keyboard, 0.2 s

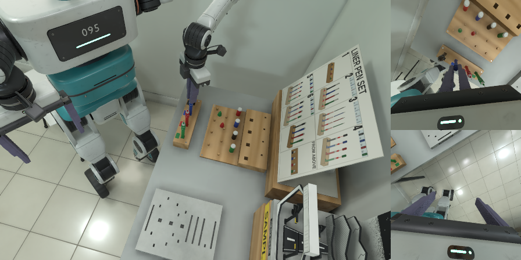R -318 555 319, 0 100 0, -75 0 -66, 128. L 36 681 599, 0 100 0, 45 0 -89, 14. Base. Camera 817, 6 83 56, 100 -7 0

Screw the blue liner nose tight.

L> e24 x14
